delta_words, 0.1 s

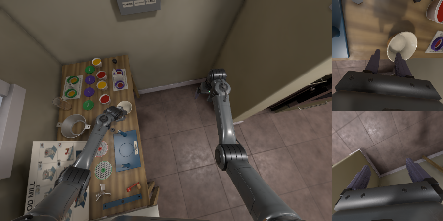R 239 743 382, 0 100 0, -100 0 4, 94. L -310 909 323, -7 95 30, -21 -31 93, 40. Base. Camera 1013, 0 93 36, 100 0 0

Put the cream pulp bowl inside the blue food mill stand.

R right 0 L left 1 down 3 away 1 tipaway 0 B500500500
